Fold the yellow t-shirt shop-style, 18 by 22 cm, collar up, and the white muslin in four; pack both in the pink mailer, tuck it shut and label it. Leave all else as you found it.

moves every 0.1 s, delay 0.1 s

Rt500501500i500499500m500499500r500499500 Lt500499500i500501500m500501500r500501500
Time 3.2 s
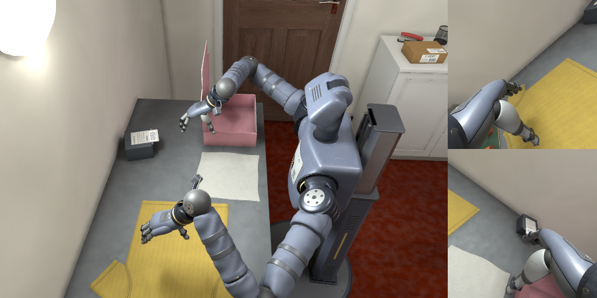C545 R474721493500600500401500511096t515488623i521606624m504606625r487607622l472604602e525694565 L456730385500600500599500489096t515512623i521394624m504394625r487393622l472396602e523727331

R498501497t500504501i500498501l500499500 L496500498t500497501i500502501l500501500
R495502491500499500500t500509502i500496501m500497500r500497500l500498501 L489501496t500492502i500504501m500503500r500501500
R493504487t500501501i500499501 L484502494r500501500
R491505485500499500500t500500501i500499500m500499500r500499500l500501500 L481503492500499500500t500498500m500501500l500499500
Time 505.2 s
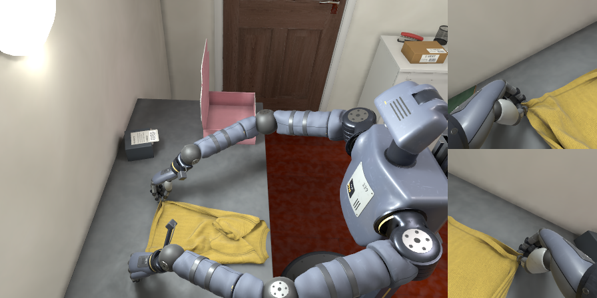C545 R441764443494596473400495504000t515544623i522556626m504554624r488551622l473553609e539710494 L437762375497597524600504495000t515455622i522442625m505447624r487449621l472447609e532700325

R501501501i499492497r500499500 L500504489
Rt502509497m501498499l500499500 L500502494
R500500500i499491497 L500500498
hold
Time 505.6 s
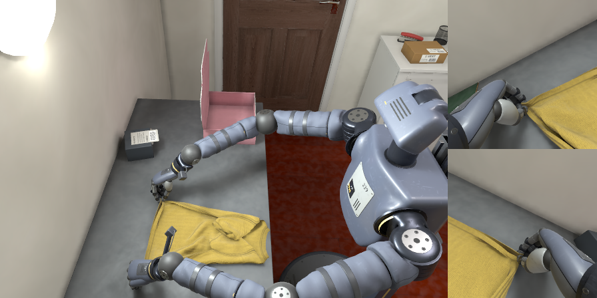C545 R441764444494596473400495504000t515545623i521556626m504553624r488550622l473552609e539710494 L437764370497597524600504495000t515455622i522442625m505447624r487449621l472447609e533701322

Rt502509496
Rt502510496r500499500
hold
Rt502508497r500501500l500501500 Lt501491497i499510497r500499500l500499500
Rt501501499i500496498m499502500r500504500l499504500 Lt500499499i499505498m499498500r500496500l500497500
Rt501493501i500500499m499505501r500508500l499507500 Lt500507502i499501499m499496501r500494500l500494500
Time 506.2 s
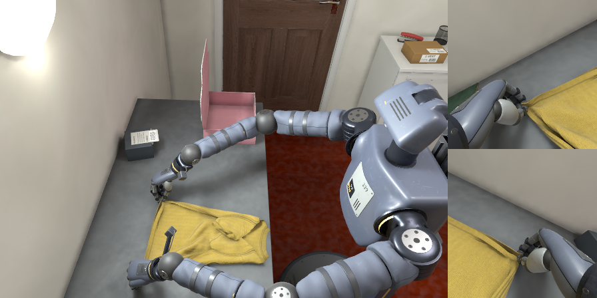C545 R441764444494596473400495504000t515545623i521556626m505552624r488550622l473552609e539710494 L437764370497597524600504496000t515455622i522443626m505447624r487448621l472446609e533701322

Rt501491502i500501500r500507500l500506500 Lt500509503i499500500m500495502r500494500l500494500
Rt501491502i500502500m500504502r500505500l500505500 Lt500509502m500497501
Rt500495501i500501500m500501501 Lt500505501i500499500
Rt500496500i500503500m500503500r500504500l500504500 Lt500504500i500497500m500497500r500497500l500497500
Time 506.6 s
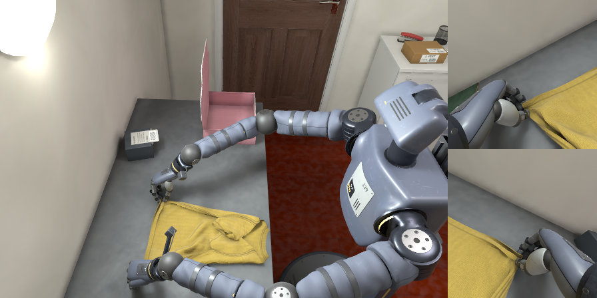C545 R441764443494596473400495504006t515536625i521557625m504558625r488558622l472559609e539710494 L437764370497597524600504496007t515464624i521443626m504443625r487442621l472440609e533701322

hold
R500501500
Rr499500500
Rt500497500i500503500m500503500r500503500l500503500 L500501500t500503500i500497500m500497500r500497500l500497500
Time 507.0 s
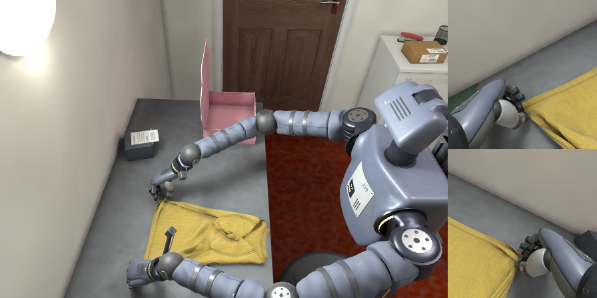C545 R441764443494596473400495504012t515533624i521560626m504560625r488561622l472563609e539710494 L437764370497597524600504496012t515467624i521440625m504440625r487439621l472437609e533701322

hold
hold
Rr500501500
Rt500497500i500503500m500503500r500503500l500503500 Lt500503500i500497500m500497500r500497500l500497500
hold
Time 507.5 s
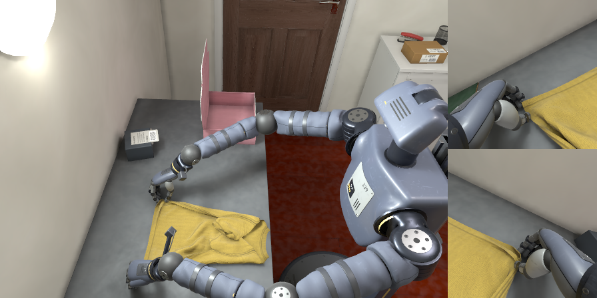C545 R441764443494596473400495504017t515531624i521563626m504563625r488564622l472565609e539710494 L437764370497597524600504496018t515470624i521437625m504437625r487437621l472434609e533701322

Rr500502500
hold
Rt500497500i500503500m500503500r500502500l500503500 Lt500502500i500497500m500497500r500497500l500497500
hold
Rr500502500 Li500498500m500498500
